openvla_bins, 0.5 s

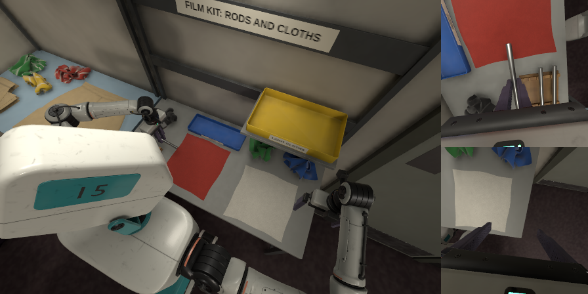R 345 249 730, 1 49 87, 90 37 -22, 128. L -306 -41 1037, 0 49 87, -51 75 -42, 14. Base. Camera 973, -1 -49 -87

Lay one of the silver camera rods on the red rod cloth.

128 128 128 128 128 128 255 210 134 127 129 127 124 0 128 128 128
